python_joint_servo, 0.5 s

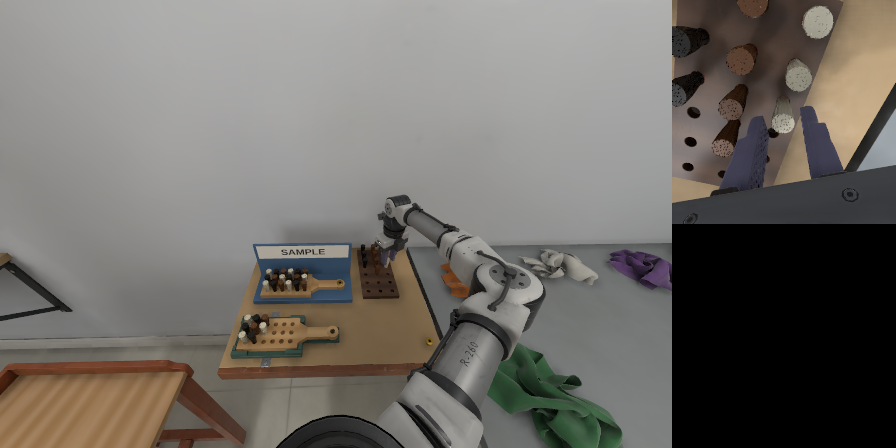R joints 51 92 -99 74 95 -82 -12, 835 -160 59, 0 -1 -100, 56 -83 0, 28. Torso joints 642. Base. Camera 257 4 647, 80 3 -60, 4 -100 0
arm.servo_j([0.898, 1.613, -1.734, 1.292, 1.653, -1.431, -0.206])
arm.gripper.move(0.028)
torso.move(0.642)
base.move(0.000, 0.000, 0.000)

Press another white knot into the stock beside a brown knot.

arm.servo_j([0.897, 1.610, -1.743, 1.290, 1.652, -1.422, -0.197])
arm.gripper.move(0.000)
